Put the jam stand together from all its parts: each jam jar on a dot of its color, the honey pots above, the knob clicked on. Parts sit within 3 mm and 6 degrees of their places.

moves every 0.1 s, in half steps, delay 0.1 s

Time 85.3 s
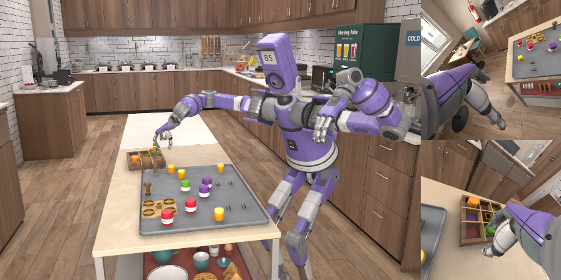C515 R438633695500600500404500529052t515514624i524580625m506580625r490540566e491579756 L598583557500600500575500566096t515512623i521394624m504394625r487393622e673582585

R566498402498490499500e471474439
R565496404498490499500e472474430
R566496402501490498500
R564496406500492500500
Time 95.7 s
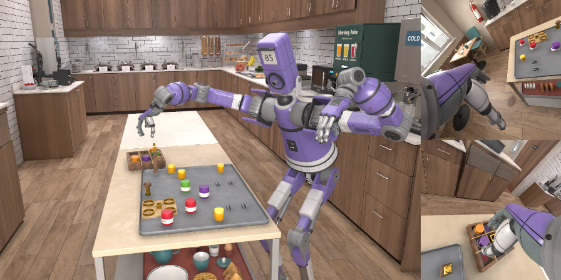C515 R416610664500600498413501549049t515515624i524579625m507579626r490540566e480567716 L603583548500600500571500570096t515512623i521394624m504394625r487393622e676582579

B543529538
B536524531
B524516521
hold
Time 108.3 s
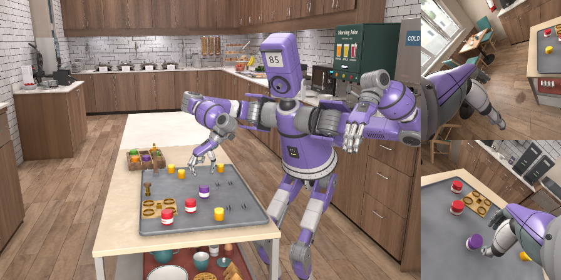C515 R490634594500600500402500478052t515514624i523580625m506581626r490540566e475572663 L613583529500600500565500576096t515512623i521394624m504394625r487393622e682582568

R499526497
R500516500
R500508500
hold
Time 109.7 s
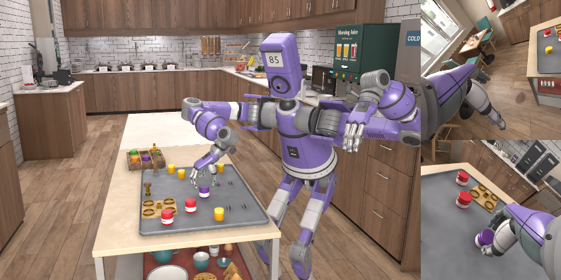C515 R489645594500600501403500477044t515518624i523576625m506576626r490540566e475578661 L612583529500600500565500576096t515512623i521394624m504394625r487393622e682582568

Rt500504500i500495500m500494500e501498498 Le500500500
Rm500494500
Rt500504500i500496500m500498500
Ri500498500m500498499
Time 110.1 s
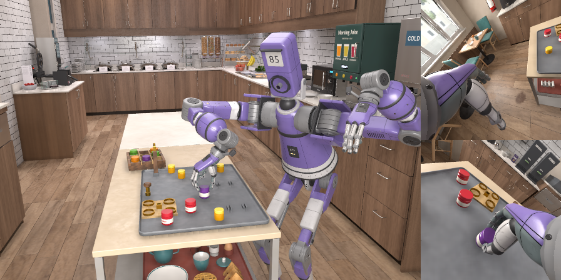C515 R489645594500600500403500477037t515520624i524572625m506571626r490540566e475577661 L612583529500600500565500576096t515512623i521394624m504394625r487393622e682582568

R500490500t500511498i500496499m500495498r500500498
R496478502t501519496i499492498m500491497r500500497
R484460506t501520495i499491498m500491497
R468450515500502500500t502520495i499489498m500489497r500500497
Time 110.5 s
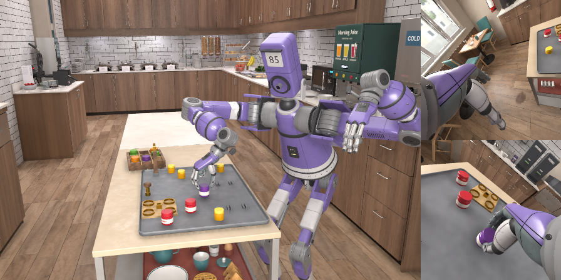C515 R489642594500600500403500477034t515522624i524571625m506571625r490540563e475576663 L612583529500600500565500576096t515512623i521394624m504394625r487393622e682582568

R439452529500508500500r500500497
R414466541500512500500e493484568
R401482546500514500500r500501497
R398490547500514500500
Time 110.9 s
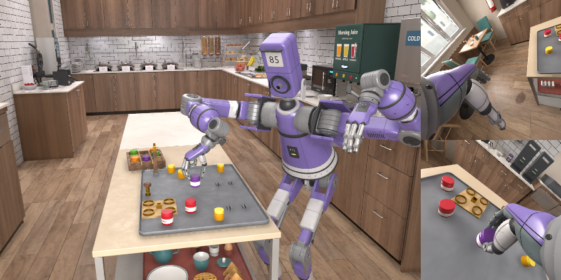C515 R472633602500600500401500485034t515522624i524570625m506570626r490541560e473573677 L612583529500600500565500576096t515512623i521394624m504394625r487393622e682582568

R399494550500514500500
R399494552500514500500t502520495r500501498e501506563
R402494559500514500500e504502558
R404492563501514503500
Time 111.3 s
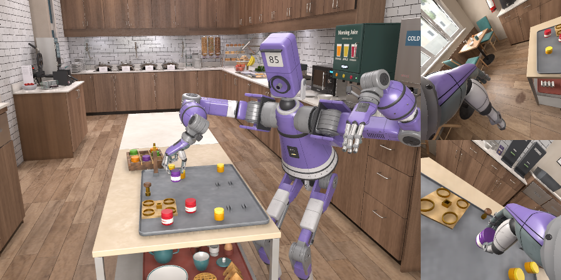C515 R451632613501600500400501494034t515522624i524570625m506570626r490542557e473574690 L612583529500600500565500576096t515512623i521394624m504394625r487393622e682582568

R408492568501514503500r500501499
R411494570500514500500
R414494577500514500500
R422492580499512502500
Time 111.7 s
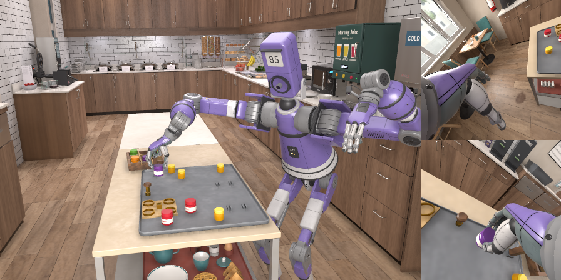C515 R434631626501600500400501503034t515522624i524570625m506570626r490543556e474577700 L612583529500600500565500576096t515512623i521394624m504394625r487393622e682582568

R425492585499514502500e515504549
R430492588500514500500
R433492592502514501500
R439494594502514501500
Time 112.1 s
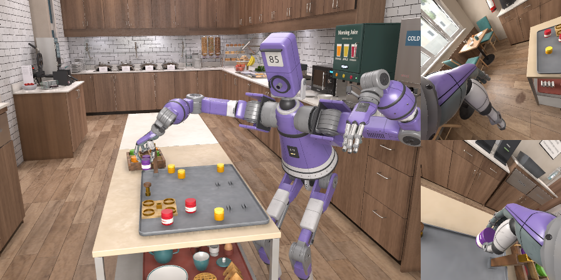C515 R418629644501600500401501513034t515522624i524570625m506570626r490543556e477579710 L612583529500600500565500576096t515512623i521394624m504394625r487393622e682582568

R445494598499514502500
R451494600499514502500
R456494603500514500500
R458494604500514500500
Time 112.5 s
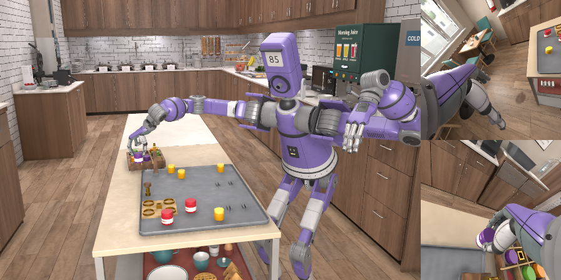C515 R406628667500600500403500524034t515522624i524570625m506570626r490543556e481582718 L612583529500600500565500576096t515512623i521394624m504394625r487393622e682582568

R461494607502512501500
R467494606502512501500t503520495
R470496605500514500500
R470502601499516502500
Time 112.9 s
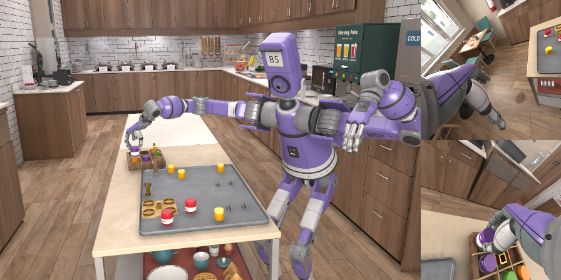C515 R398627690501600500406501533034t516522624i524570625m506570626r490543556e484584724 L612583529500600500565500576096t515512623i521394624m504394625r487393622e682582568

R477514576
R484524552502504501500
R492526526
R497522508
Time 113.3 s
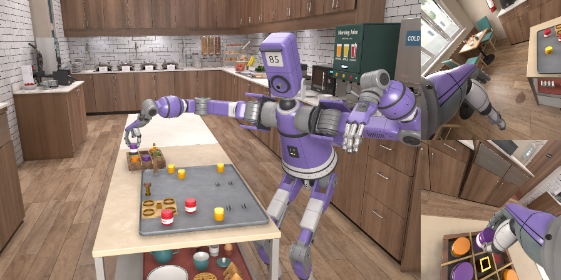C515 R395631702500600500407500538034t516522624i524570625m506570626r490543556e486585726 L612583529500600500565500576096t515512623i521394624m504394625r487393622e682582568

R500516500
hold
R501502498
hold
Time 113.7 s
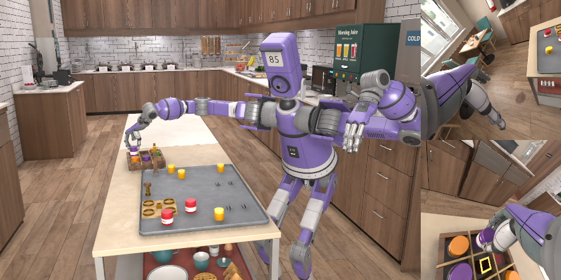C515 R395633702500600500407500538034t516522624i524570625m506570626r490543556e486585726 L612583529500600500565500576096t515512623i521394624m504394625r487393622e682582568

R500500500
hold
R500502500
R501508503497500501500
R502516504494500501500
R501530503
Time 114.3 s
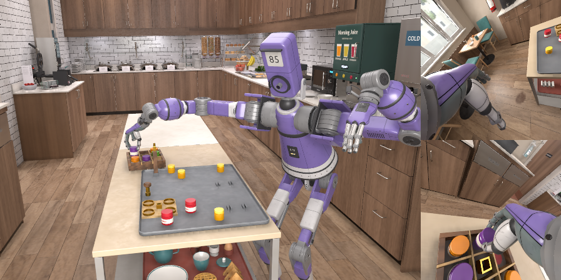C515 R395635702500600499407500538034t516522624i524570625m506570626r490543556e486586727 L612583529500600500565500576096t515512623i521394624m504394625r487393622e682582568

R500538500
R500534500
R500522500t501515497i498492498m500492498
R500512500t500505499i499497499m500497499
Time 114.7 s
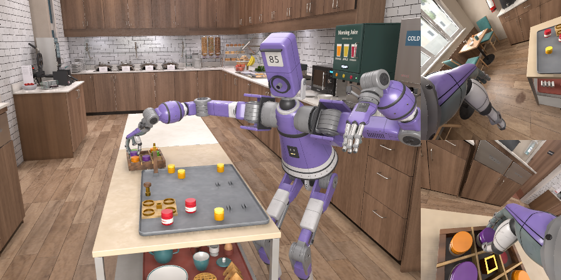C515 R395642702499600498407500538034t516522624i524570625m506570626r490543556e486586727 L612583529500600500565500576096t515512623i521394624m504394625r487393622e682582568

R500506500t500499500i500501500m500501500
R500502500t500499500i501501500
Rt500499500i500502500m500502500
Rt500498500i500503500m500503500
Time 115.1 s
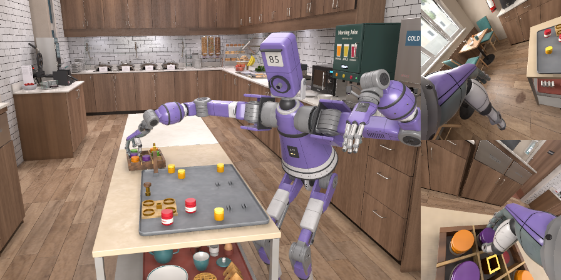C515 R395643702499600498407500538038t516519625i524572625m506572626r490543556e486586727 L612583529500600500565500576096t515512623i521394624m504394625r487393622e682582568

Rt500495500i500506500m500507500r500499501
Rt499494500i500506500r500499505
Rt499497500
Rr500499505
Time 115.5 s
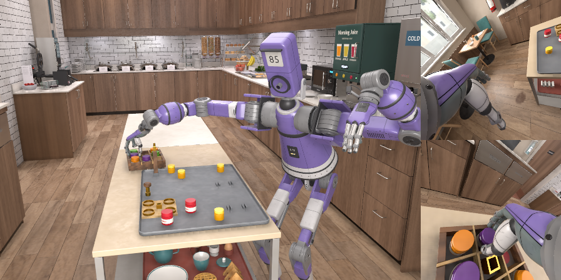C515 R395643702499600498407500538049t516514625i524578625m506578626r490542560e486586727 L612583529500600500565500576096t515512623i521394624m504394625r487393622e682582568

Rr500499505
R500498500
R500490500r500499503
R501480498t500499500i500501500m500502500
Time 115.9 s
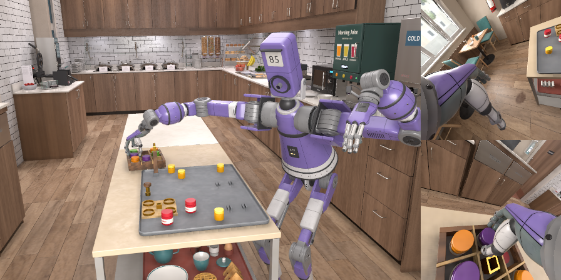C515 R395642702499600498407500538049t515515625i524579625m506579626r490540565e486586727 L612583529500600500565500576096t515512623i521394624m504394625r487393622e682582568

R506468485
R510458463
R519466433500496500500
R528478405501492498500
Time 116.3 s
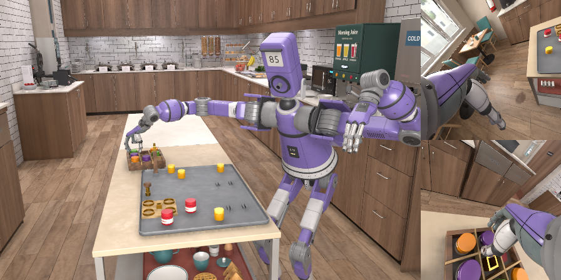C515 R397635695499600498407500537051t515514625i524580625m506581626r490540566e486585726 L613583529500600500565500576096t515512623i521394624m504394625r487393622e682582568

R533490392501492498500
R534496390500494500500
R534498393500494500500
R537496392500492500500
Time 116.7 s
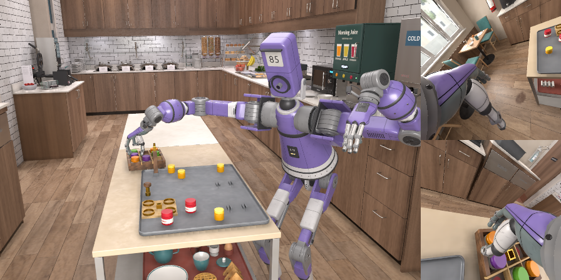C515 R405633669499600498405500531052t515514625i524580625m506581626r490540566e482584720 L612583529500600500565500576096t515512623i521394624m504394625r487393622e682582568

R540498392501492498500e477484453 Le498500499
R543498391501492498500
R544496397500494500500
R548498397500492500500
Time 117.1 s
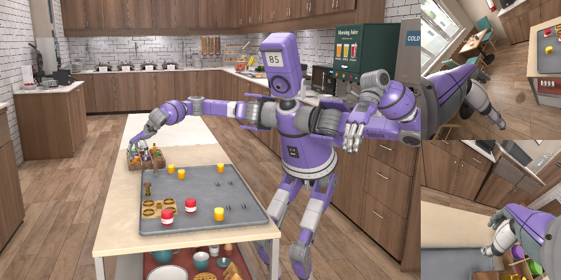C515 R413633649499600499404500527052t515514625i524580625m506581626r490540566e477581709 L612583529500600500564500576096t515512623i521394624m504394625r487393622e682582568

R549498400500492500500
R551496397501492498500e481488432
R553498401501494498500e486484432
R556496400500494500500e490486430
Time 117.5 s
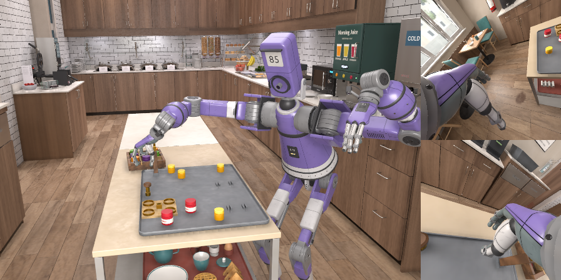C515 R425632626499600499402500521052t515514625i524580625m506581626r490540566e473579695 L612583529500600500565500576096t515512623i521394624m504394625r487393622e682582568

R560496401498492499500e492490427
R562496405500492500500e497492423
R564496406500492500500e500492422
R566498407500494500500e504494416
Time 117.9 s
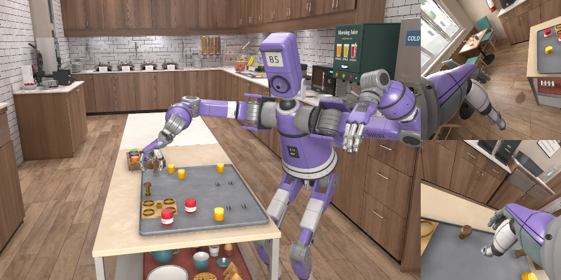C515 R439631605499600499401500516052t515514625i524580625m506581626r490540566e472577679 L612583529500600500565500576096t515512623i521394624m504394625r487393622e682582568

R569498406501494498500e509496419
R569498409501492498500e513498417
R574498410500492500500e519496416
R574498412500492500500e524494419
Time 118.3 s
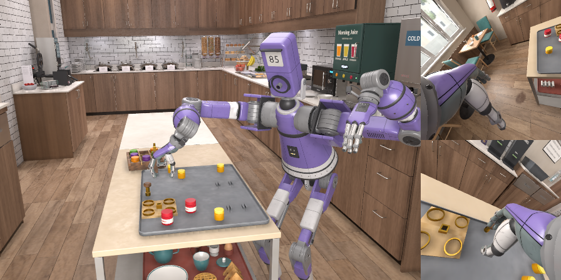C515 R454631586500600500401500511052t515514625i524580625m506581626r490540566e475577662 L612583529500600500565500576096t515512623i521394624m504394625r487393622e682582568

R576496416500494500500e529494418
R577498419500494500500
R579500416500492500500
R575504422500490500500
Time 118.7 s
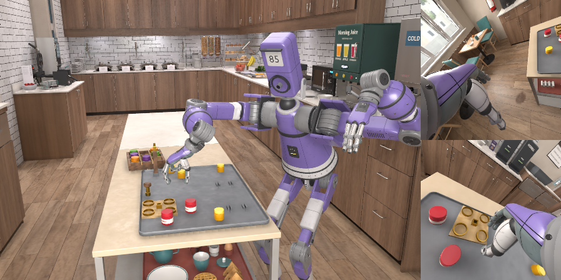C515 R470631569500600500400500506052t515514625i524580625m506581626r490540566e482576644 L612583529500600500565500576096t515512623i521394624m504394625r487393622e682582568

R562516438
R541526458e528508459
R520528477
R506522492
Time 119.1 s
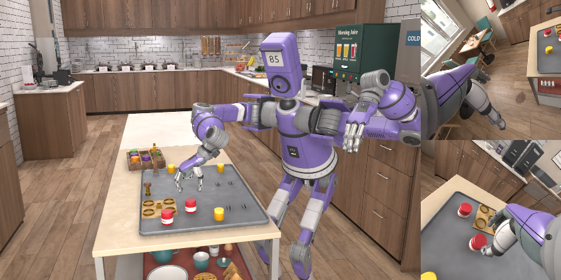C515 R477635561500600500400500504052t515514625i524580625m506581626r490540566e488578634 L613583529500600500565500576096t515512623i521394624m504394625r487393622e682582568

R500516500
R499508502
R500504500
hold
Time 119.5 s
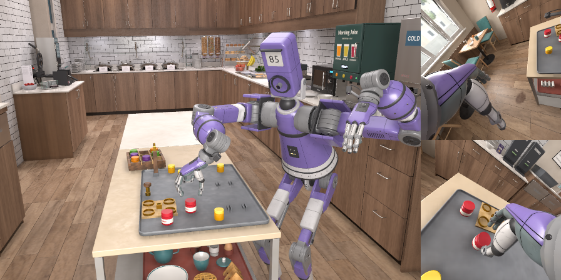C515 R478637561500600500400500504052t515514625i524580625m506581626r490540566e488580634 L612583529500600500565500576096t515512623i521394624m504394625r487393622e682582568

hold
R499508502
R499516502
R497528501
R498534499t500503500i500497500m500496500
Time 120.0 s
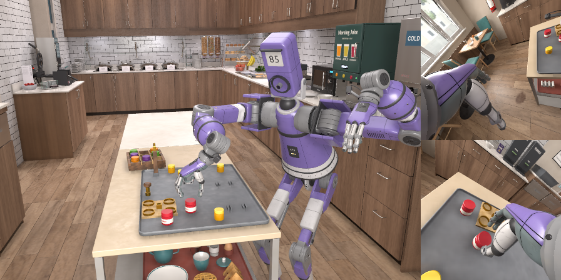C515 R477640561500600500400500504052t515514625i524580625m506581626r490540566e488582634 L612583529500600500565500576096t515512623i521394624m504394625r487393622e682582568

R500530500t500505500i500495500m500494500
R500522500t500505500
R500510500t500505500i500495500m500494500
Rt500504500i500495500m500494500
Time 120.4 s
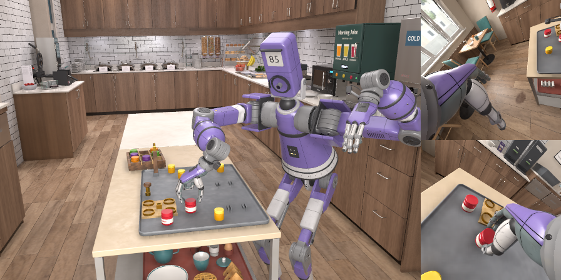C515 R477645561500600500400500504041t515519625i524575625m506574626r490540566e488584634 L612583529500600500565500576096t515512623i521394624m504394625r487393622e682582568

Rt500504500i500495500m500494500
Rt499504500i500495500m500499499
R500498500i499498500m500497499
R500490500t500511498i499496499m500494498r500500498
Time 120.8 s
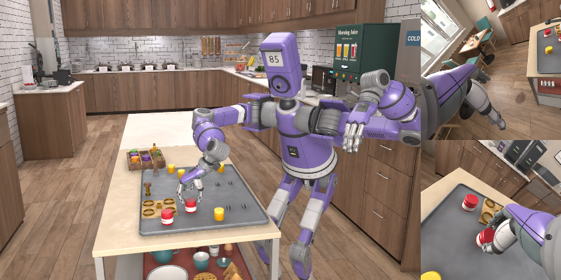C515 R477645561500600500400500504036t515520625i524571626m506572626r490540566e488584634 L612583529500600500565500576096t515512623i521394624m504394625r487393622e682582568

R499478504t502518496i499492498m500490497r500500497
R496468527t502515496i499494498m500492497
R494464554500502500500t501515496i499492498m500491497r500500497
R491470584500508500500t501517496i499491498m499490497r500500497e459476567
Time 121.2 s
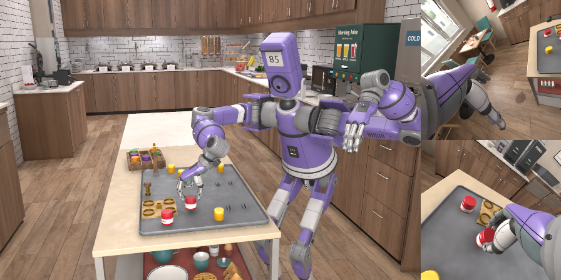C515 R477640565500600500400500504034t516522624i524570625m506571625r490540563e485581639 L613583529500600500565500576096t515512623i521394624m504394625r487393622e682582568

R491478603501514498500t501519495m499489497e458480580
R488486613501514498500t501521495i499490498m500488497r500501497e460484587
R487488615501514498500
R484492615501514498500r500501497
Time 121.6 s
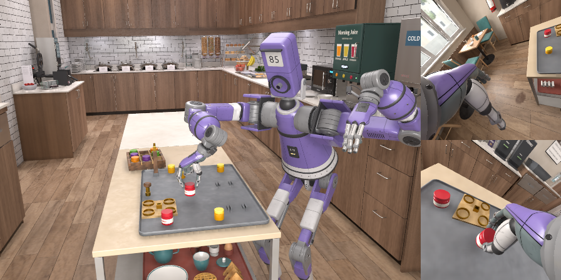C515 R474636589500600499401500513033t516521624i524570625m507570626r490541559e476578657 L612583529500600500565500576096t515512623i521394624m504394625r487393622e682582568

R480492615503512499500i498490498
R476490614503512499500
R474490613501512498500t501522495m499489496r500501499e490496607
R468490614501514498500e498498610
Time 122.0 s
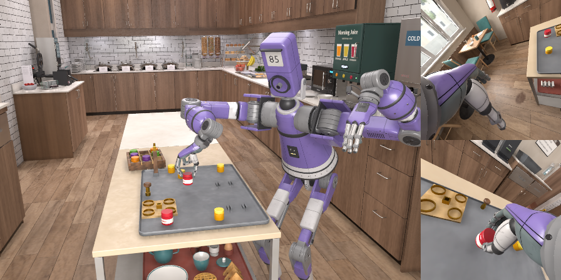C515 R469634614500600499402500522034t516521624i524570625m507570626r490542557e472578680 L612583529500600500565500576096t515512623i521394624m504394625r487393622e682582568

R466492610502514501500e506504608
R462490609502512501500e514512611
R460490608501512498500e526514612
R456490608501512498500e533516607
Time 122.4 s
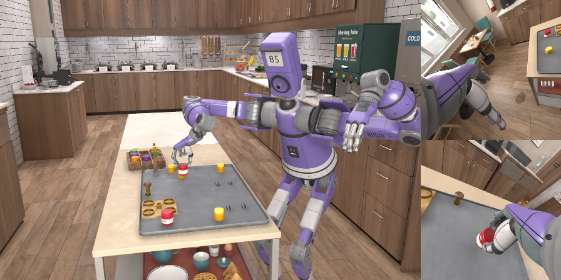C515 R463632634500600500405500530033t516522624i524570625m506570626r490542556e475580704 L612583529500600500565500576096t515512623i521394624m504394625r487393622e682582568

R452492603502512501500e539518599
R449492600502512501500
R445490603500514500500
R442490599500512500500
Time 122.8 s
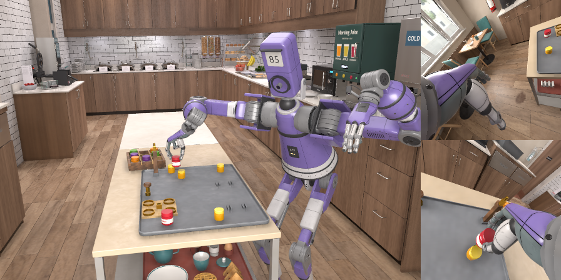C515 R451630658500600499408500539033t516522624i524570625m506570626r490542556e484584724 L612583529500600500565500576096t515512623i521394624m504394625r487393622e682582568

R440490599502512501500
R438490595502512501500
R433490595500512500500
R431494594500514500500e529516529
